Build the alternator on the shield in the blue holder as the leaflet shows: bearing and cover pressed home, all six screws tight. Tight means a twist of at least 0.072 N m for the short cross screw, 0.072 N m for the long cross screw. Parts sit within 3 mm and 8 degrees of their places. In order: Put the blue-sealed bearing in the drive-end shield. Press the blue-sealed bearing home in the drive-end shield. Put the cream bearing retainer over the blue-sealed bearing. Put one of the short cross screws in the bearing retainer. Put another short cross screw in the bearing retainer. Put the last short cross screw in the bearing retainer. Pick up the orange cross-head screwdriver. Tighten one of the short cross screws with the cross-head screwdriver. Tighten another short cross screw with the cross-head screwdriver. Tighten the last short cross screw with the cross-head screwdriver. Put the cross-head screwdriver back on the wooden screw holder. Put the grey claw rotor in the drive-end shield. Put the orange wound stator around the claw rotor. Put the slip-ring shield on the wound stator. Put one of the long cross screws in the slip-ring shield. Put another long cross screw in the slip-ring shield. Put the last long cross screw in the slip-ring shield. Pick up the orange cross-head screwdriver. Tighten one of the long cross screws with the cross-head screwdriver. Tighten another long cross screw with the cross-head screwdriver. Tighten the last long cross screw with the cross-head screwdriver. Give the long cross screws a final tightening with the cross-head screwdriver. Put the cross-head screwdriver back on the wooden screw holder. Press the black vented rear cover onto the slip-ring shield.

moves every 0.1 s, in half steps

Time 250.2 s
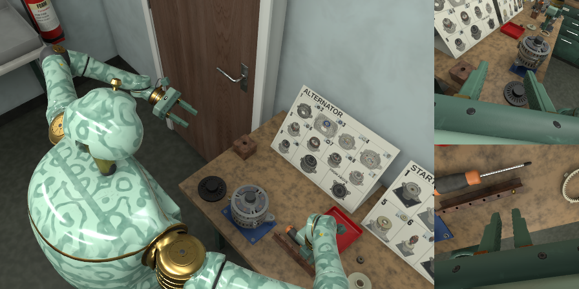C552 R565797359499600500561500421017e549707298 L470753472583536458455500411054e365692484

R528550474500488498500
R513534489500494500500
R504518496
hold
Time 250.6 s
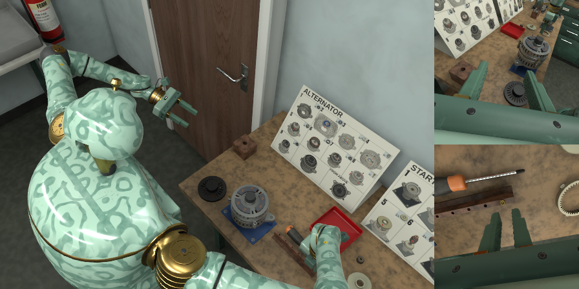C552 R568803356499600500564500423017e548710298 L470752472583536458455500411054e365692484

R500498500500500498500
hold
hold
R502512506
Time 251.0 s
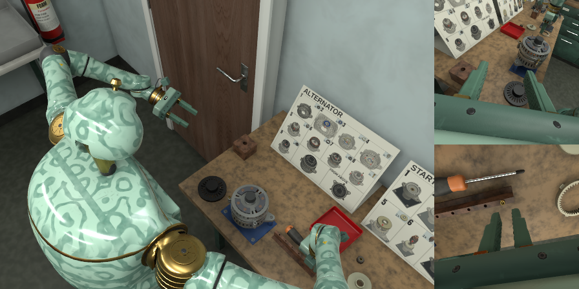C552 R568803356500600500564500423017e548710298 L470752472583536458455500411054e365692484

R503524510
R503526510
R502520504
R500518502
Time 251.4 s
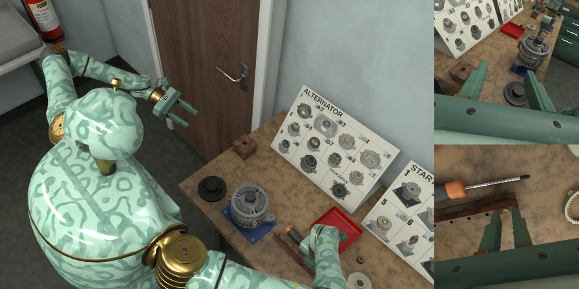C552 R568809358500600499564500423017e549713302 L470752472583536458455500411054e365692484

R500516500
R498510500
R500502500
hold
hold
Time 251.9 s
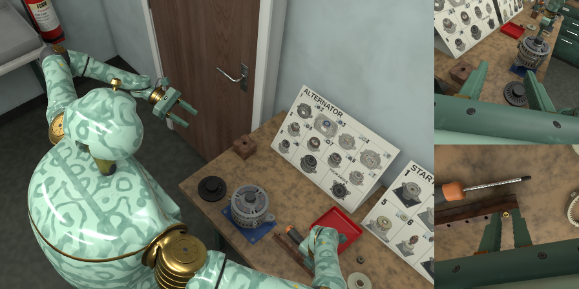C552 R568811358500600500564500423017e549714302 L470752472583536458455500411054e365692484

hold
R500500500500500500483
hold
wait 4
R498488500
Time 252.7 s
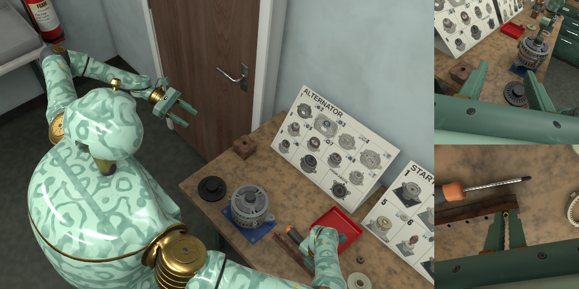C552 R569811358500600500564500423008e549714302 L470752472583536458455500411054e365692484

R498474500
R500462500
R500456500
R496456502500498500500
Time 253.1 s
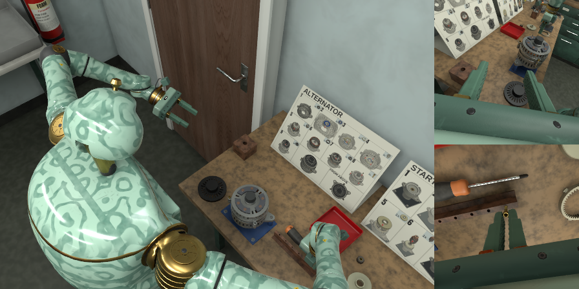C552 R568803358500600500564500423008e549711300 L470752472583536458455500411054e365692484

R488460505500494500500
R471464514500484502500
R454466525500472502500
R442470530500462500500
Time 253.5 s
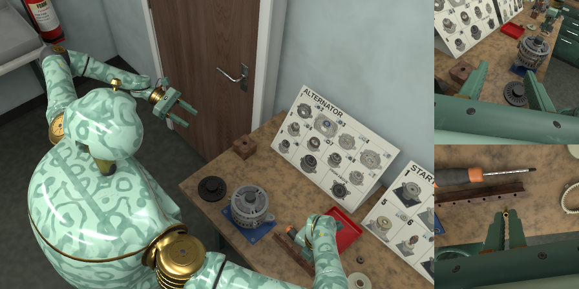C552 R563795361500600500573500432008e549707299 L470752472583536458455500411054e365692484

R436472532500456500500e507484516
R438476532498454500500e509484523
R440478530498452502500e508486527
R442480530500452502500
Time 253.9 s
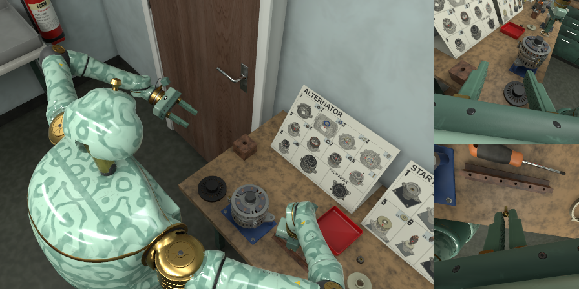C552 R551790367501600500590499456008e551704303 L470752472583536458455500411054e365692484

R442480530500452502500
R440480530500452500500
R438478532500452500500
R434480534500456502500
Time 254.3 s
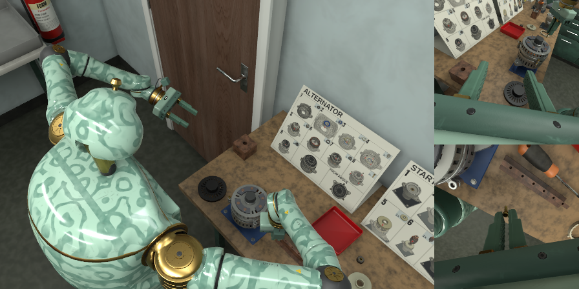C552 R536785375500600500600500496008e552702310 L470752472583536458455500411054e365692484

R434480534500462502500
R446484529500472500500
R463488520500484500500
R479494509
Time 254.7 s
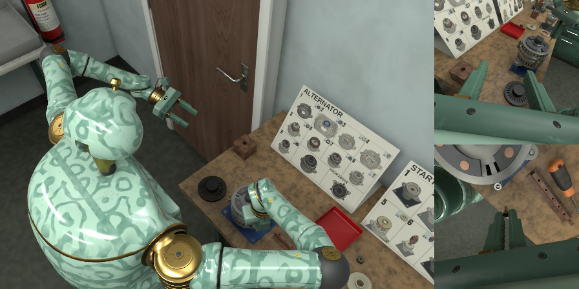C552 R525782381500600500598500518008e553701320 L470753472583536458455500411054e365692484

R494498502500498500500
hold
hold
R497502512
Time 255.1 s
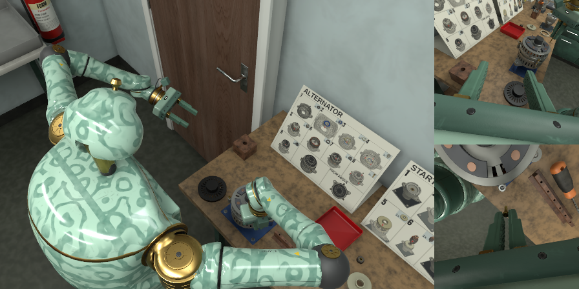C552 R524782381500600500598500519008e553701321 L470752472583536458455500411054e365692484

R496504526502500500500
R494504530
R494504528
R497504520
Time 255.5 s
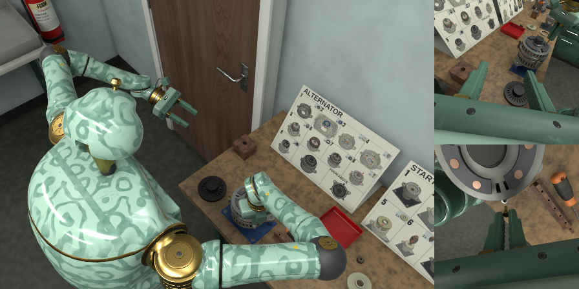C552 R523783387500600500598500519008e553702326 L470753472583536458455500411054e365692484

R497506510
R498508502
R500510500
R500510498
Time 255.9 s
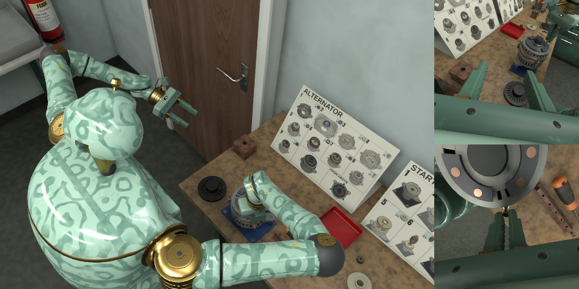C552 R523785388500600500598500519008e552703328 L470752472583536458455500411054e365692484

R500510498
R500506500
R500502500
hold
hold
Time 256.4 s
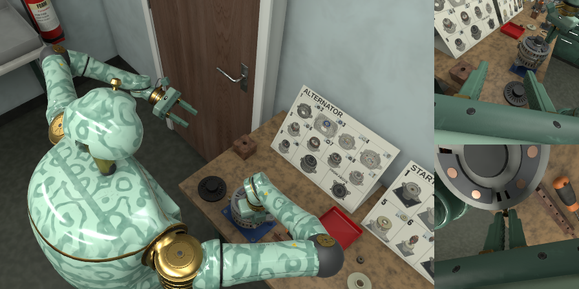C552 R523786388500600500598500519008e552704328 L470752472583536458455500411054e365692484

R500508500
R500516500
R498516500
R498512498
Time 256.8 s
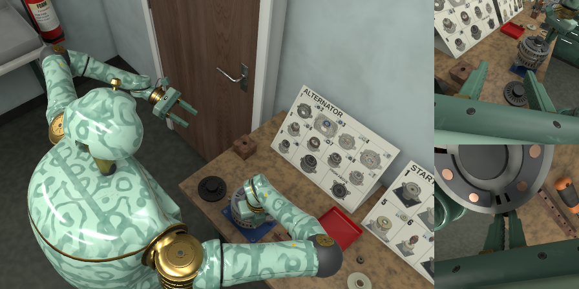C552 R523789388500600500598500519008e552706328 L470752472583536458455500411054e365692484

R500508498
hold
hold
hold
R500498500500500500515
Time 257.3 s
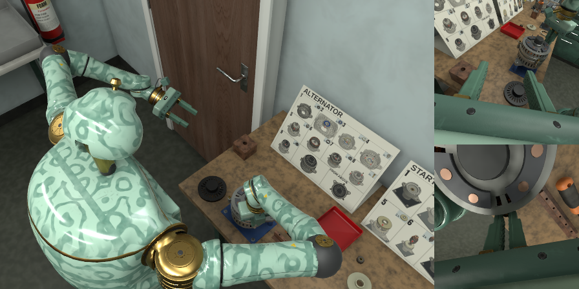C552 R523790388500600500598500519008e552707328 L470752472583536458455500411054e365692484

R500498500500500500509
hold
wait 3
L500498500
L502498502498498498500
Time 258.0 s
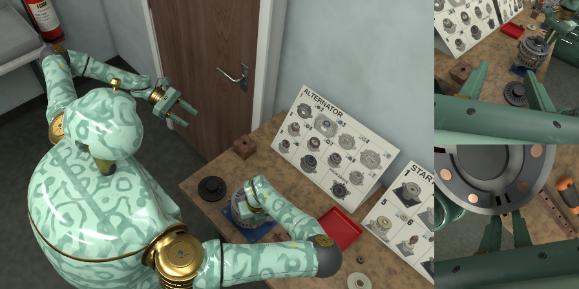C552 R523790388500600500598500519017e552706328 L470752472583536458455500411054e365692484

L505496508500494496500
L507494514500490492500
L509492521501486490500
L510492529503480490500
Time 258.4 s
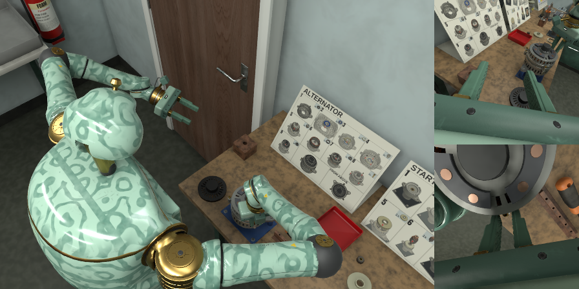C552 R523790388500600500598500519017e552706328 L472751476589531466463503407054e364694484

L508494539505476490500
L503496546507474490500
L497500556506470494500
L486508561508466498500
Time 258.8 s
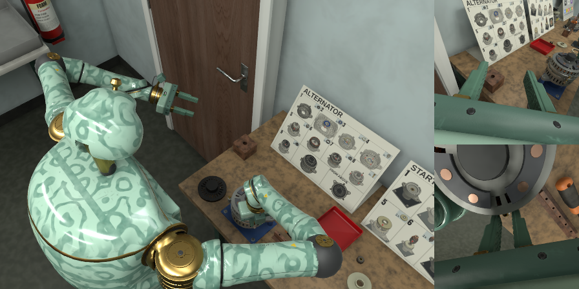C552 R523790388500600500598500519017e552706328 L473751485595528483480508402054e360698482

L474516567508464504500
R500500498 L462522568509464511500
L450530567509466517500
L438536560507472522500
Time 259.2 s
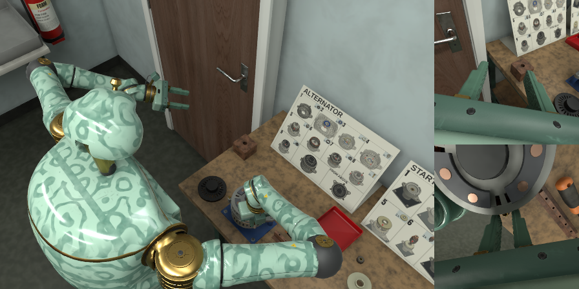C552 R523790388500600500598500519017e552706328 L465756500593535510505514401054e353700478

L429540550504478528500
L419540539504482532500
L416534525500490534500
Re502500500 L417528507496500534500e469472476
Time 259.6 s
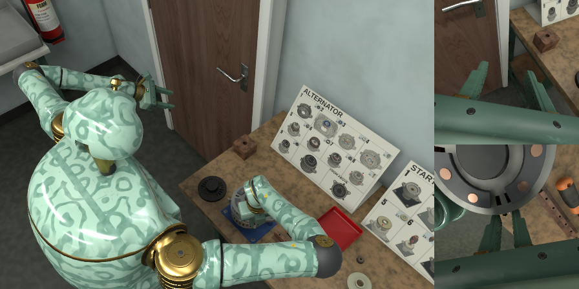C552 R523790388500600500598500519017e552706328 L446765508579557522514518403054e346699472

Re500500502 L425520487492510530500e477462479
L436508470486514525500e481458481
L451492455483520517500e487456483
L465478444479524509500e491454485
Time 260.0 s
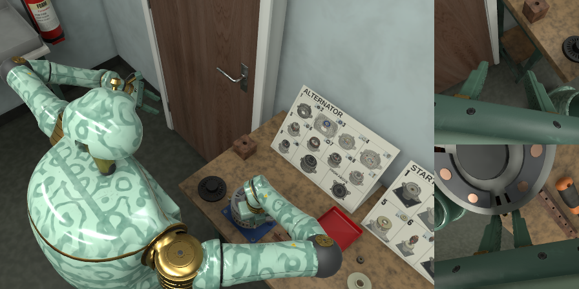C552 R523790388500600500598500519017e552706328 L433766501571571506500509400054e341690468

L482466439480528503500e500454492
L498452440482530495500e504454494
L508442440483530487500e508456497
L516436443485530481500e514460501
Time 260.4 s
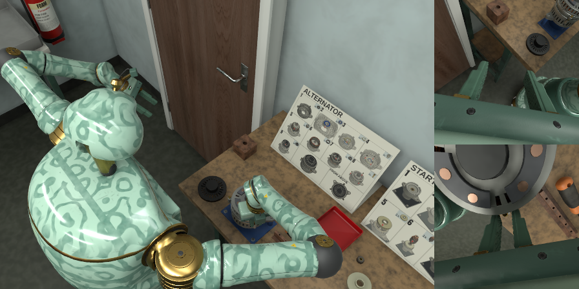C552 R523790388500600500598500519017e552707328 L433755488573566481478496402054e342680466

L523432447487528477500e518460503
L529432456490524475500e520464505
L532434462491520475500e520468505
L532438468493516476500e520470505
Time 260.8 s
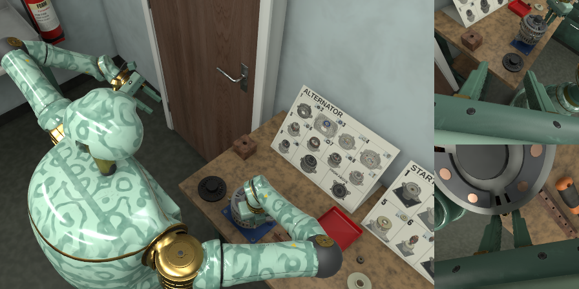C552 R523790388500600500598500519017e552706328 L440740478579551465462495408054e346671467

L528446474495514476500e520478507
L523454479495512478500e518484507
L521464485497508484500e514488505
L517472489497504488500e512492505
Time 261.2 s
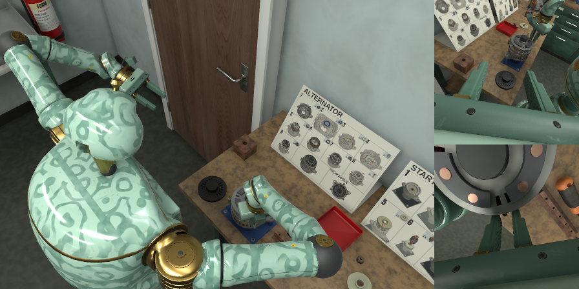C552 R523790388500600500598500519017e552707328 L445731474582539458454499411054e350667468

L510482493498502492500e506496502
L502492496e502496500
L500498498500500498500
hold
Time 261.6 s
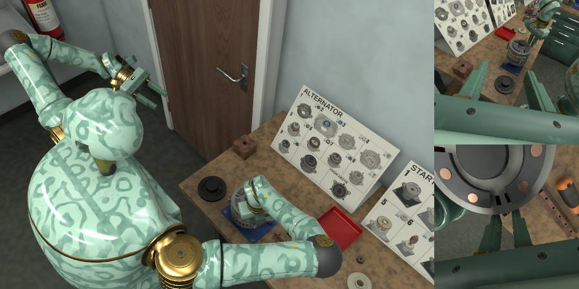C552 R523790388500600500598500519017e552706328 L446730474583536457454500411054e350666469

hold
R500496500
R500480498
R502466496
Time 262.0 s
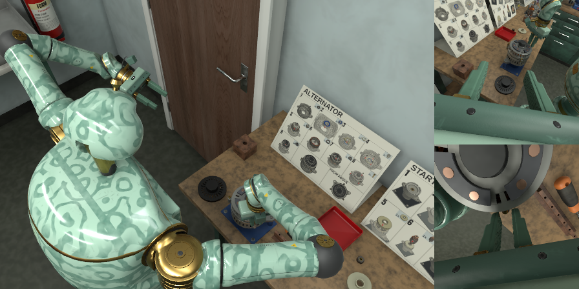C552 R523787388500600500598500519017e552705328 L446730474583536457454500411054e350666469

R510466493504498500500
R525478491508496500504
R545502491516490503500
R563522490524486507513
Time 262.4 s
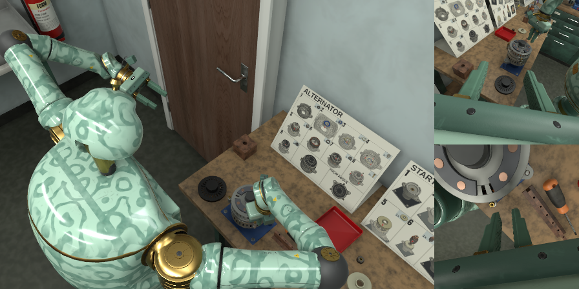C552 R530785386498600509597500524017e553703320 L446730474583536457454500411054e350666469

R567534488531480512500
R567538490537476512521
R565538490539476514500
R561538490539476516520
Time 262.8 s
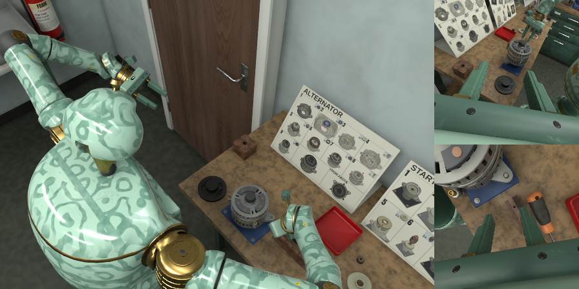C552 R543792385486594531593501538038e550708303 L446730474583536457454500411054e350666469

R561538492539476518500
R565540492537476520500
R567540490535478520500
R563540490531482518500
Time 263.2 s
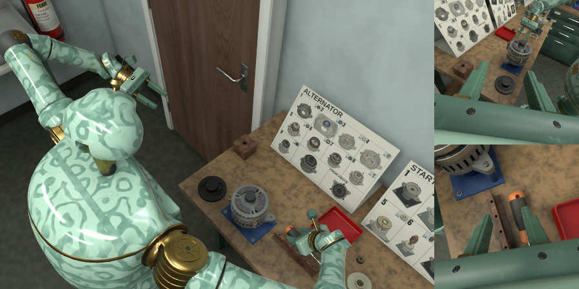C552 R559801382464577553584501555045e547718301 L446730474583536457454500411054e350666469

R549532491521488513500
R532522494514492507505
R516510497
R504504498500498500497
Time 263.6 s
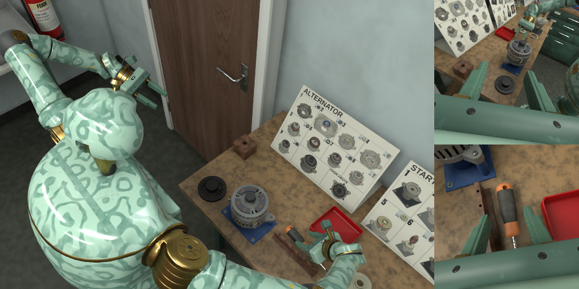C552 R565805381458570557581500559050e546726307 L446730474583536457454500411054e350666469

hold
hold
hold
hold
R496512506
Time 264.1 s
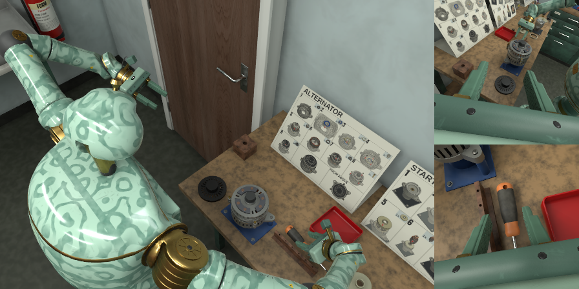C552 R565806381458571557581501559047e546726308 L446730474583536457454500411054e350666469

R489524513
R487528517
R489526515
R491524511
